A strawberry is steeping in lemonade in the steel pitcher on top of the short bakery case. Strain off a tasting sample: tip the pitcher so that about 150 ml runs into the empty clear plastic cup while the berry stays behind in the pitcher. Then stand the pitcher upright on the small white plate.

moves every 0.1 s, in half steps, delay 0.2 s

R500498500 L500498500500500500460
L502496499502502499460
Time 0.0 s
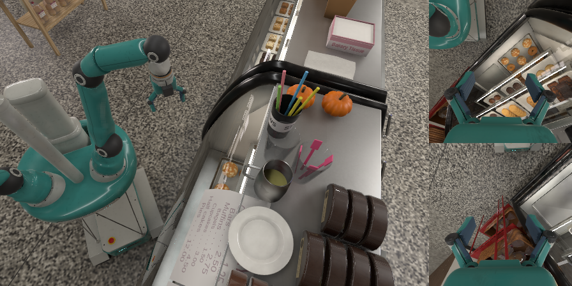C559 R355711239500600500591500543096e312658296 L464671394500600500591500542096e402646405

L505494497505506497460
L508492490509510492460
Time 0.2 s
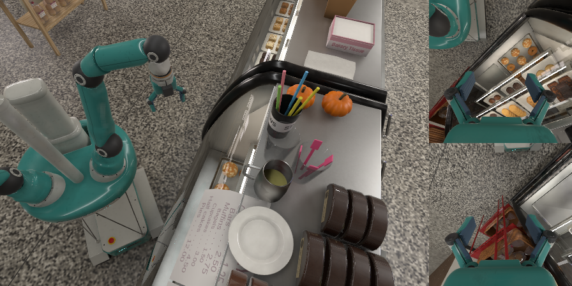C559 R355711239500600500591500543096e313658296 L464671394500600500591500542096e402646405

L513490484514516488460
L519486478516522484465
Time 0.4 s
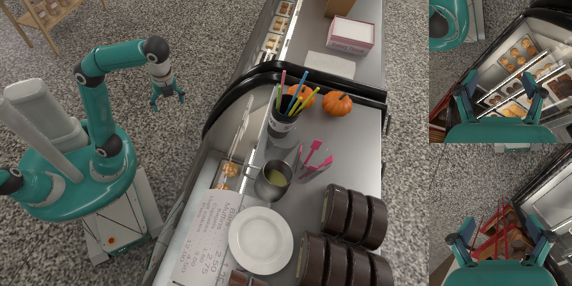C559 R355711239500600500591500543096e313658296 L465670393502600502592497540078e402646405

L524484471519524482500
L524484469521524481500
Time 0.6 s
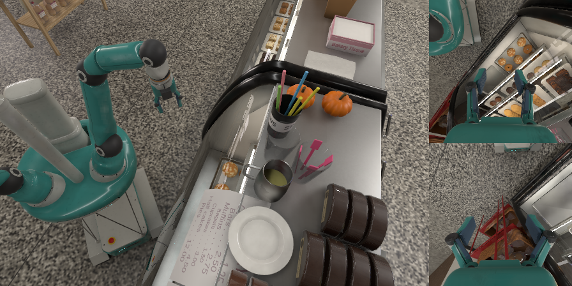C559 R355711239500600500591500543096e313658296 L466669391506600506593492535057e404647408

L523484467521526481500
L524484464519526482500
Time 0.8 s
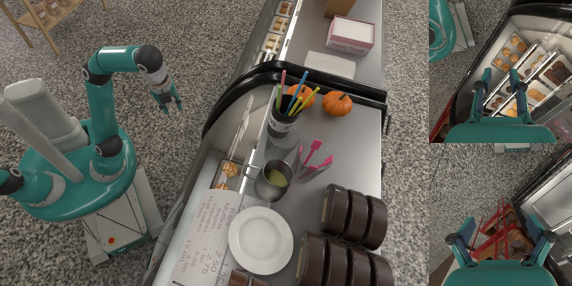C559 R355711239500600500591500543096e313658296 L469667388515598514595482524036e407648410

L525484463519526482500
L527486462521526481500
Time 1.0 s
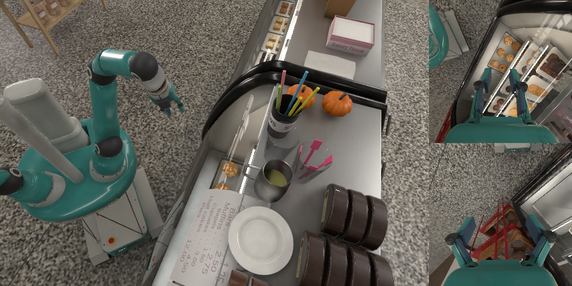C559 R355711239500600500591500543096e313658296 L472666384524595519596474513036e410648411

L527486462521526481500
L529484461521526481500
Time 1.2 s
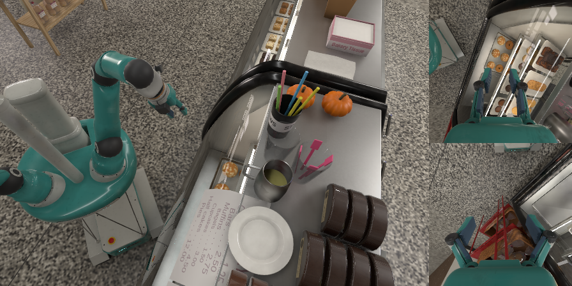C559 R355711239500600500591500543096e313658296 L475664380532592524594467502036e413649410

L528484459521526481500
L529486458521526481500
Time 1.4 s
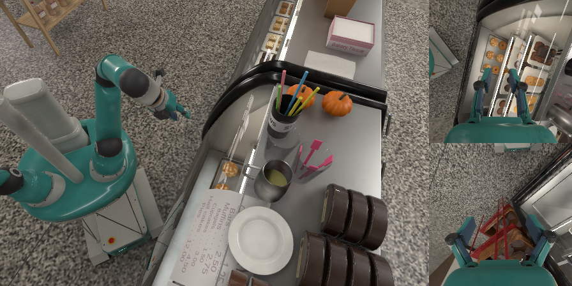C559 R355711239500600500591500543096e313658296 L478663375541587527591461490036e416649409

L529486458521526481500
L529486458521526481500
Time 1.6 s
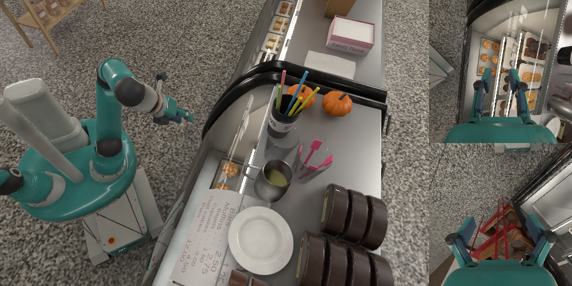C559 R355711239500600500591500543096e313658296 L480662372547583529588457481036e418649407

L528486456521526481500
L528486456521526481500
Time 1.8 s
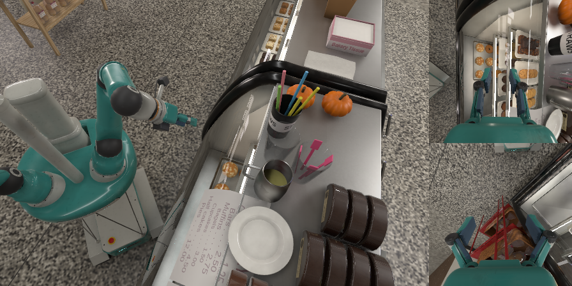C559 R355711239500600500591500543096e313658296 L483661367556577531583453469036e419649405

L528486456521526481500
L529488458519526482500
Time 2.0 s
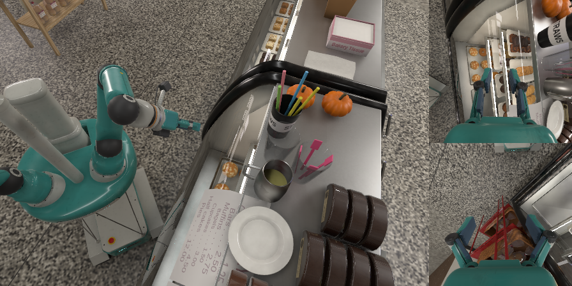C559 R355711239500600500591500543096e313658296 L487659361566569531574450455036e420649403

L529488458519528482500
L529488458521528481500
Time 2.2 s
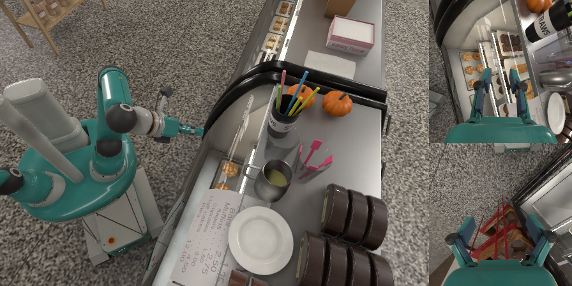C559 R355711239500600500591500543096e313658296 L489658358571564530568449447036e420648401

L529488458521526481500
L529488458521526481500
